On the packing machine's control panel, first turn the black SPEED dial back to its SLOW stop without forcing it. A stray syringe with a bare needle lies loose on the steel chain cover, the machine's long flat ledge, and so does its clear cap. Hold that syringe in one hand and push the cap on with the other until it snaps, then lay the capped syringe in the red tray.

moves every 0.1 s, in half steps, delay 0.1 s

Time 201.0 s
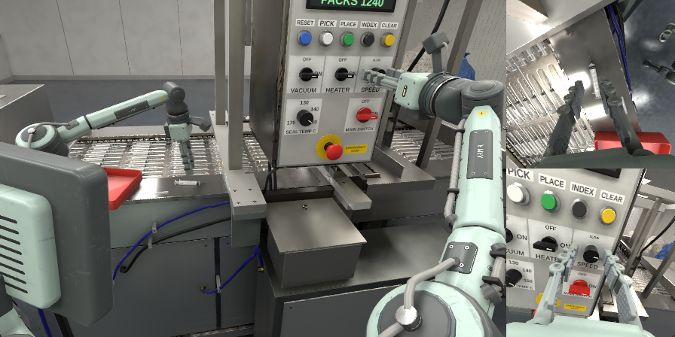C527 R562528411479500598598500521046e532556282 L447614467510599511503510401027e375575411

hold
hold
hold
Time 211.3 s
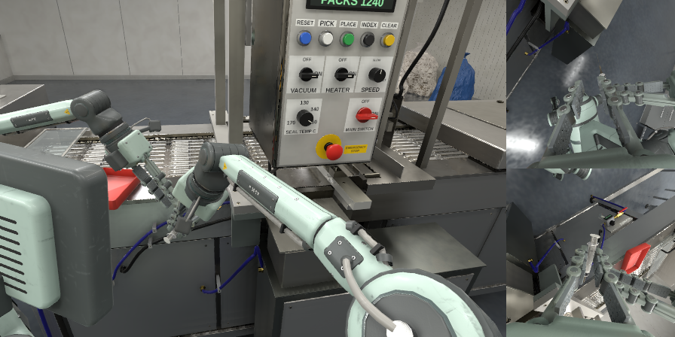C527 R460604376457584533420447530012e527551281 L450596394553585495571452448027e336569396

L462522588510530520500e516514518
L462524586512530522500e520510516
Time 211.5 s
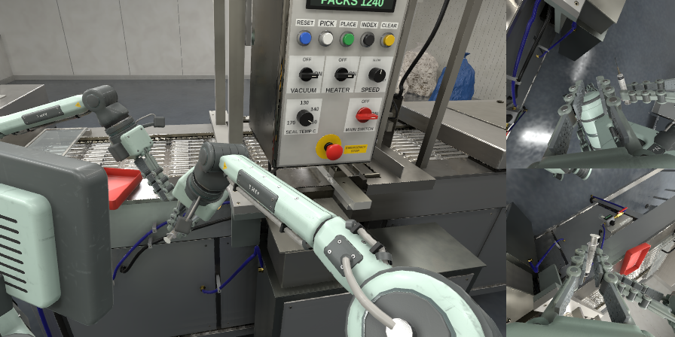C527 R460604376457584533420448530012e527551281 L446598403546588492567459438020e337572399

L462526586512530522500e524506516
L464526588512530520500e526502516
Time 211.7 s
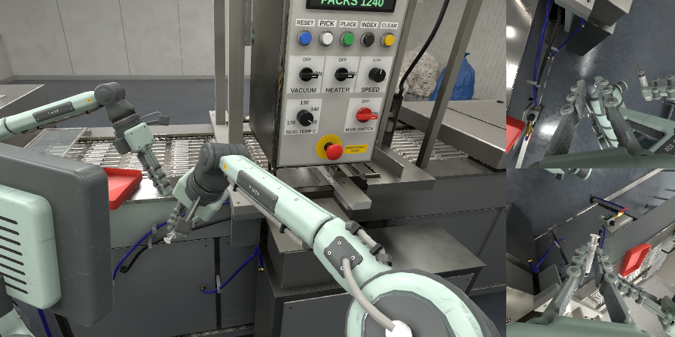C527 R460604376457584533420448530012e527551281 L441601413538592491562467429019e339573401

L462524588512530520500e528502516
L462524586512530522500e532500516
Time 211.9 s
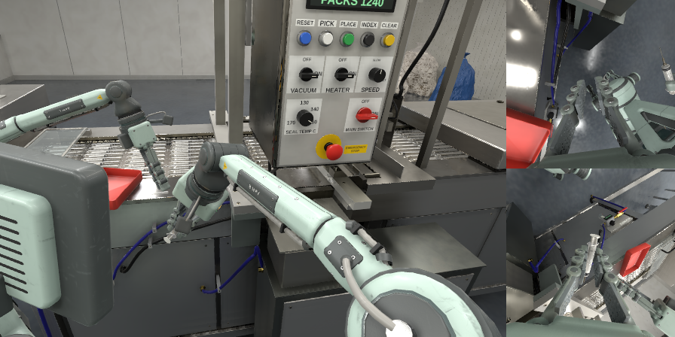C527 R460604376457584533420448530012e527551281 L437603423531595491556474421019e342574402

L464524588512530522500
L462524588512530520500e534486506
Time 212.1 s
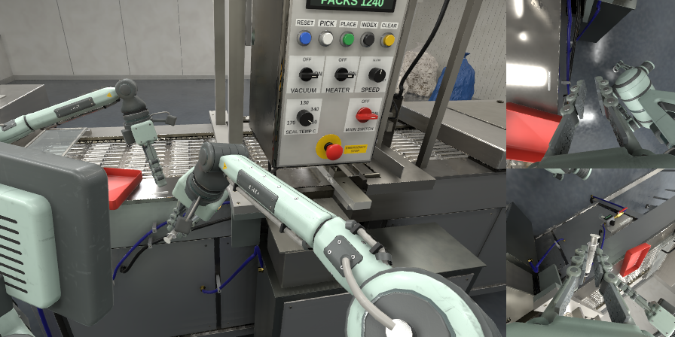C527 R460604376457584533420448530012e527551281 L433606432522597492548482414019e345574404

L464526582512530520500
L468530572514530520500
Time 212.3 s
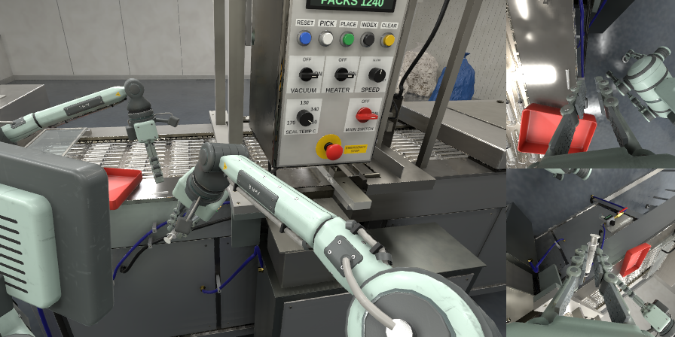C527 R460604376457584533420448530012e527551282 L429608442514599493539488409019e349573405

L478538554512526520500
L488540530510522516500
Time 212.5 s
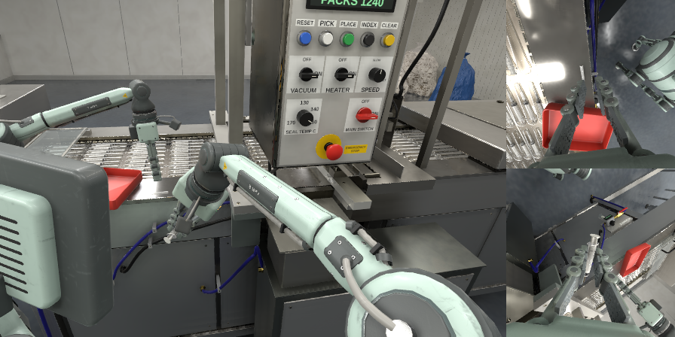C527 R460604376457584533420448530012e527551281 L426612449507600496529495404019e352572406

L496530510508514510500
L498514502504506504500
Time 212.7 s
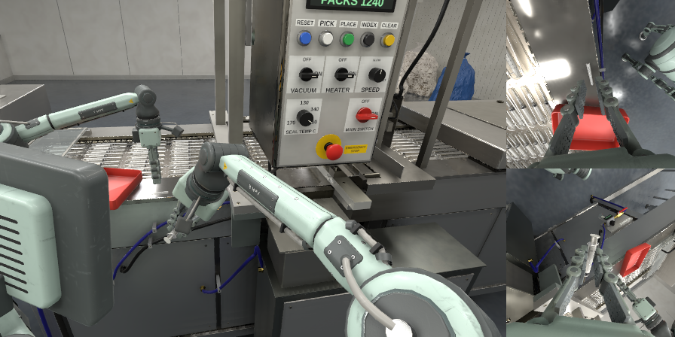C527 R460604376457584533420448530012e527551281 L425616451501600499522499402019e354573407

hold
hold
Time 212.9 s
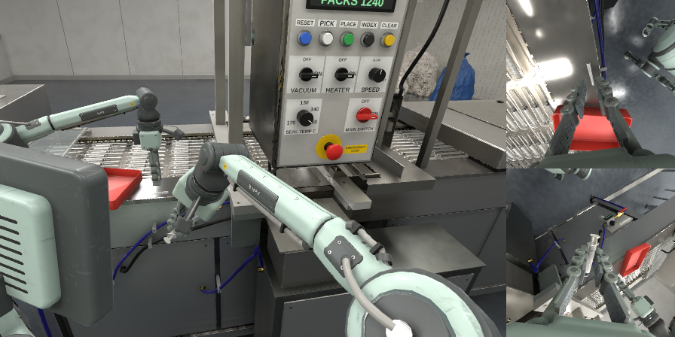C527 R460604376457584533420448530012e527551282 L425617451500600500520500402019e354573407

hold
L502520500
L502538500e496498498
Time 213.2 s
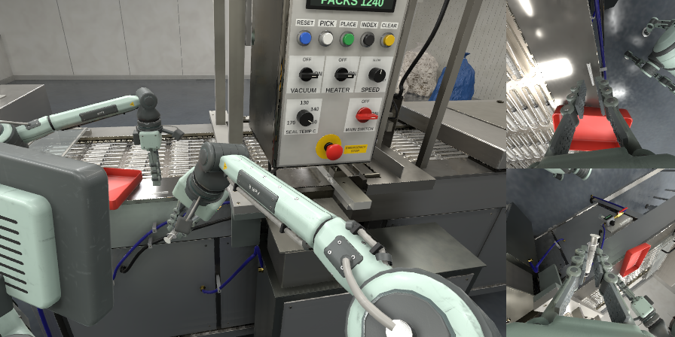C527 R460604376457584533420448530012e527551282 L425617451500600500520500402019e354573407

L500538500
L500526498
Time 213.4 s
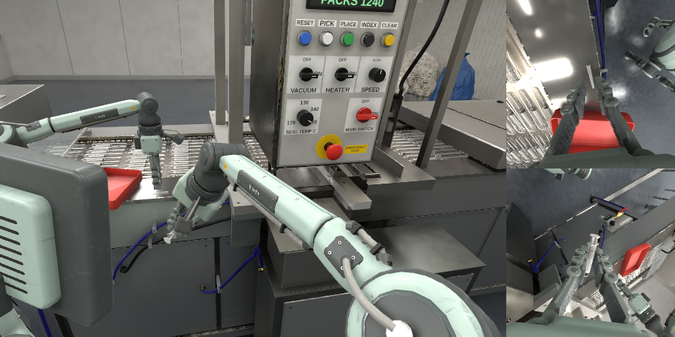C527 R460604376457584533420448530012e527551281 L425621452500600500521500402019e354573407

L500524498
L500520500
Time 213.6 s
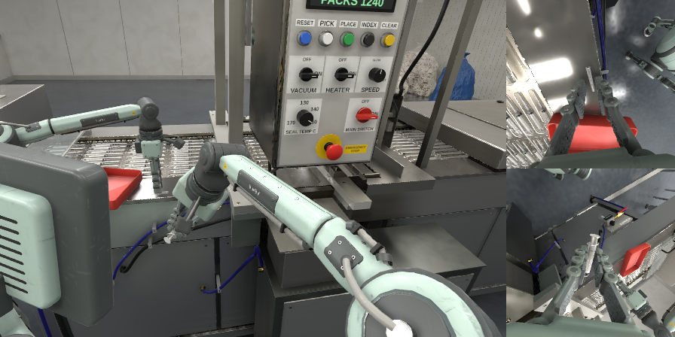C527 R460604376457584533420448530012e527551281 L425624451500600500520500402019e353573407

L500512500
hold
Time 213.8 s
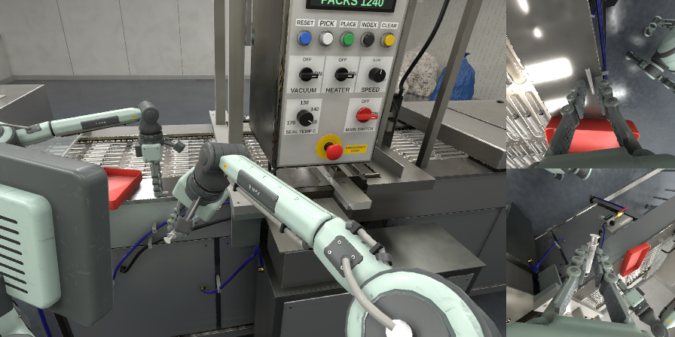C527 R460604376457584533420448530012e527551281 L425627451500600500520500402019e353574407

hold
L500502500500500500491
L500502500500500500491
L500502500500500500491
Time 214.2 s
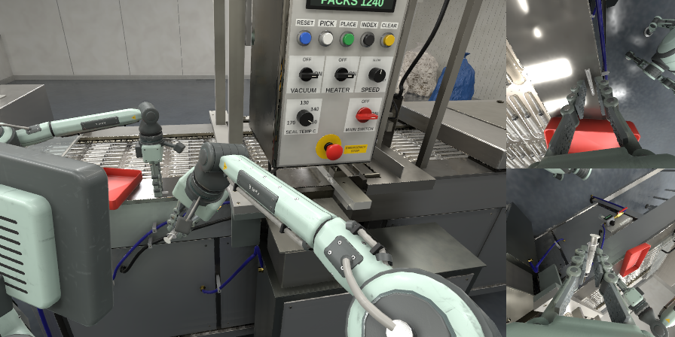C527 R460604376457584533420448530012e527551282 L425627451500600500520500402019e353574407

hold
L500502502500500500487
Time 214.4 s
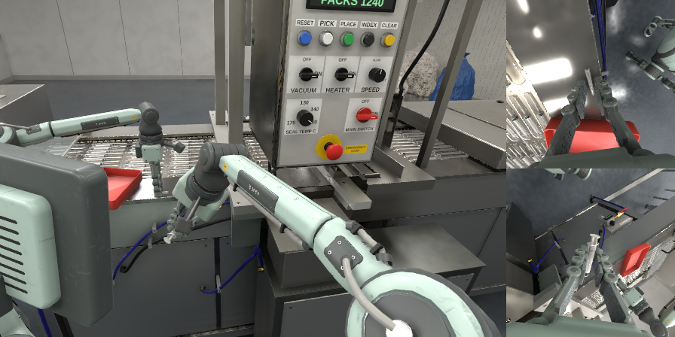C527 R460604376457584533420448530012e527551282 L425627451500600500520500402013e353574407

hold
hold
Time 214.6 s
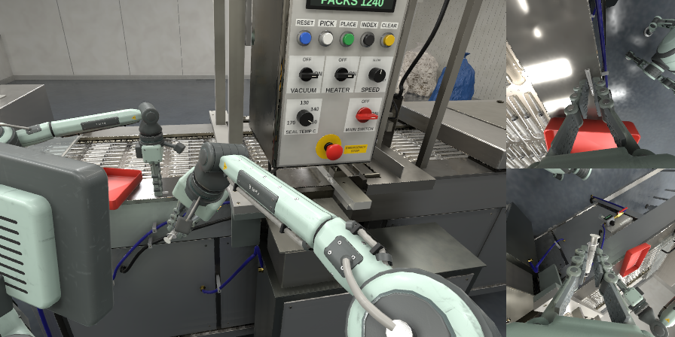C527 R460604376457584533420448530012e527551282 L425627451500600500520500402010e353574407

hold
hold
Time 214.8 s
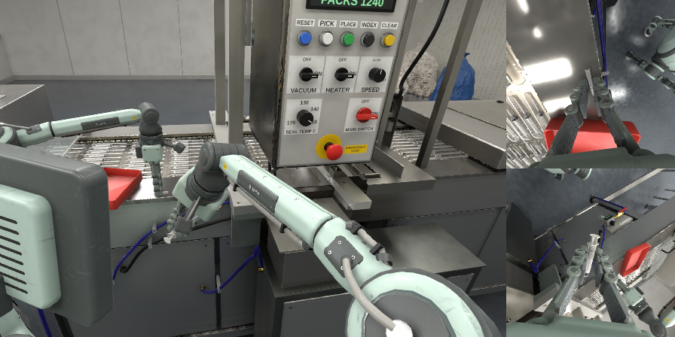C527 R460604376457584533420448530012e527551282 L425627451500600500520500402008e353574407

hold
hold
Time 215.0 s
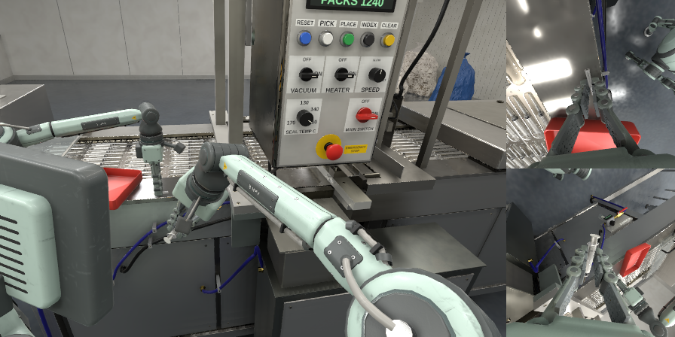C527 R460604376457584533420448530012e527551282 L425627451500600500520500402006e353574407

hold
hold
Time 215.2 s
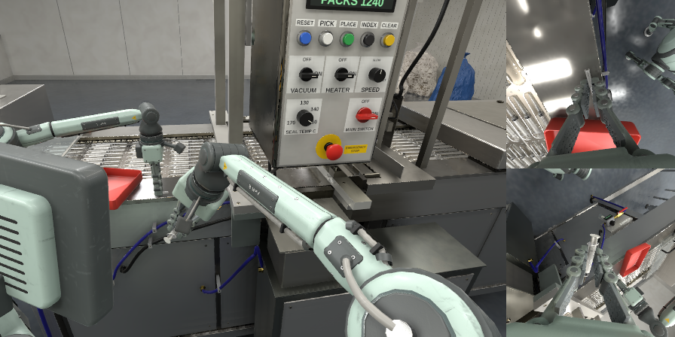C527 R460604376457584533420448530012e527551282 L425627451500600500520500402005e353574407

hold
L500474500502510498500
L504450498506520496500
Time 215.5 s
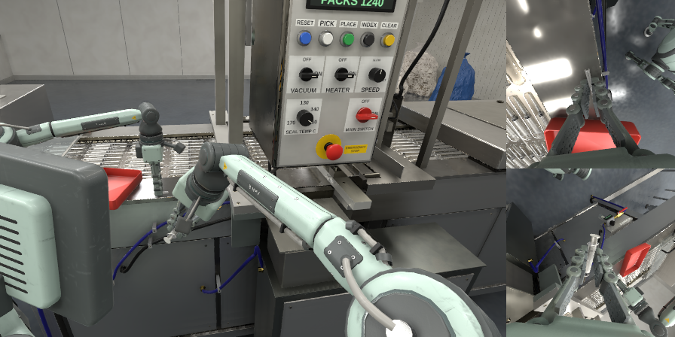C527 R460604376457584533420448530012e527551282 L425627451500600500520500402005e353574407

L512450490508528494500
L518466484508532494500
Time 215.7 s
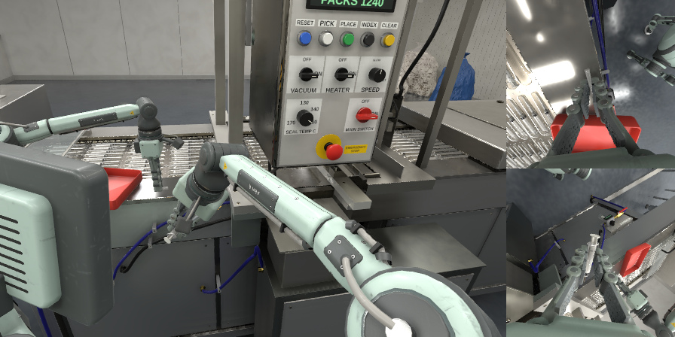C527 R460604376457584533420448530012e527551282 L425622451502600502513502401005e352573406

L522480482510534494500
L526486480510534494500
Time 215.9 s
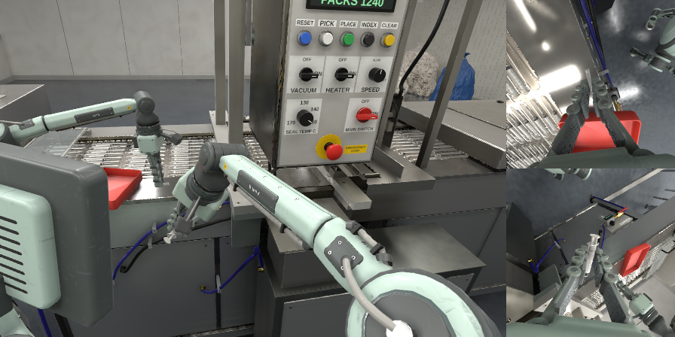C527 R460604376457584533420448530012e527551282 L427618449505600505501505400005e351571405

L526488478508534494500e492506500
L526488478508534492500e492508502
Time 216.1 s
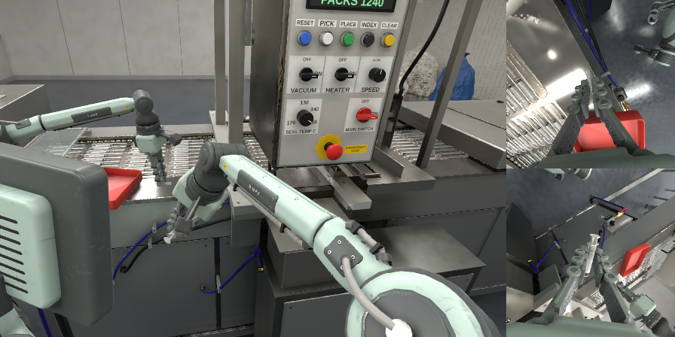C527 R460604376457584533420448530012e527551282 L430616447508599508487509401005e351571404

L526488480508534492500e492506500
L526486478510536492500
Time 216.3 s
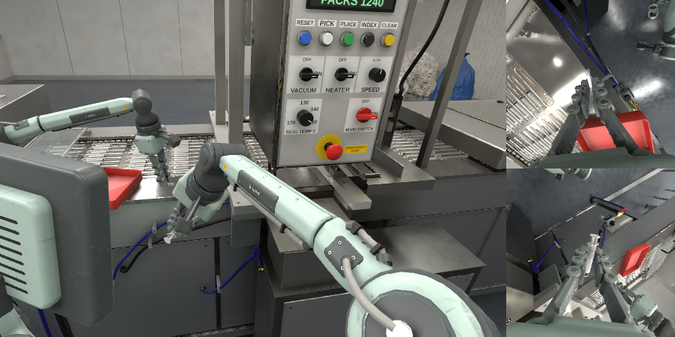C527 R460604376457584533420448530012e527551282 L433615445512599510475513404005e350572405

L528488478510536492500
L526488480508534492500
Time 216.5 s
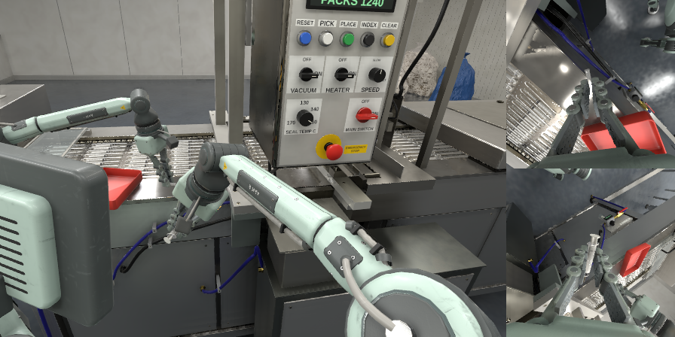C527 R460604376457584533420448530012e527551282 L436613442516598512462518409005e349572404

L526488480508534494500
L526488478508534494500
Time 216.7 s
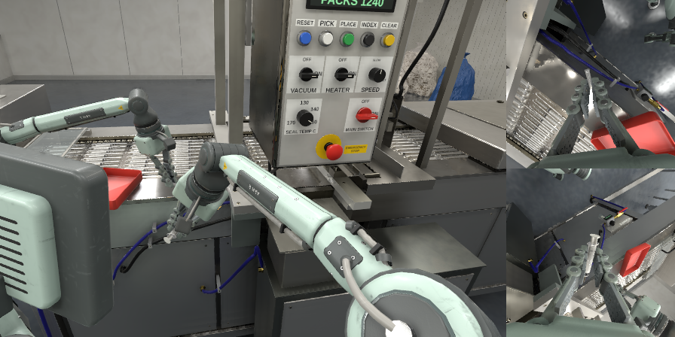C527 R460604376457584533420448530012e527551282 L439612440521597513451522416005e348572404

L528488478510534492500
L526488478510534492500
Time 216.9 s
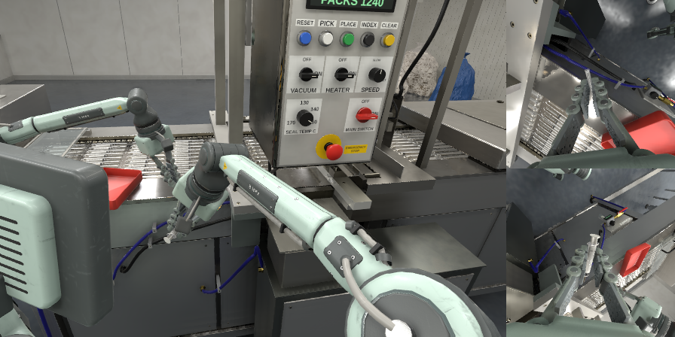C527 R460604376457584533420448530012e527551281 L442610437525596513441526424005e348572404

L526488478508534492500e498510506
L526488478508534494500e500512508
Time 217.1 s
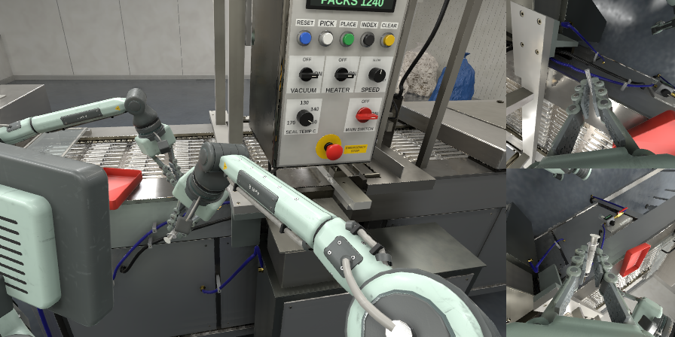C527 R460604376457584533420448530012e527551281 L445609435530595514432531434005e347572404

L526490478510534494500
L526488478510536492500
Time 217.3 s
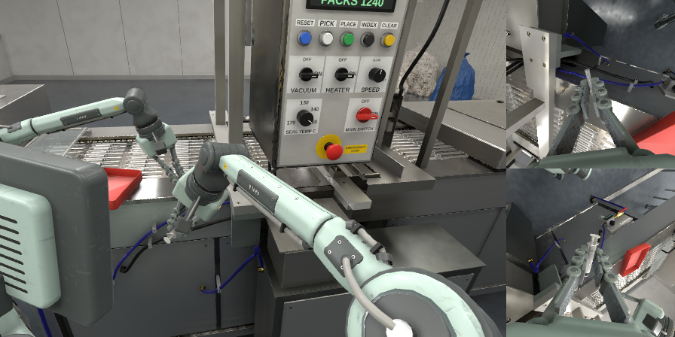C527 R460604376457584533420448530012e527551281 L448608432534593512425535444005e348574405

L526486478508536492500
L526488478508534492500
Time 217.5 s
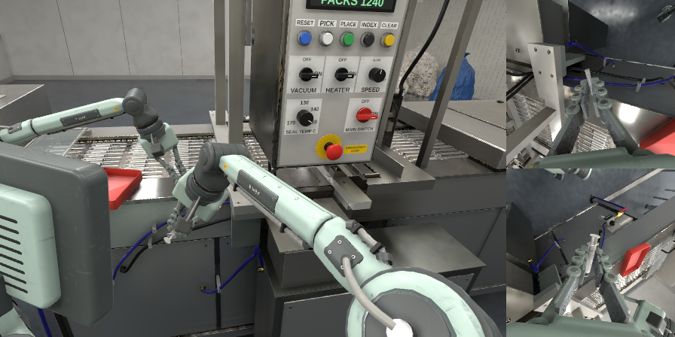C527 R460604376457584533420448530012e527551282 L451606430538592511419539457005e348574405

L526490478508534492500
L526488478510534492500
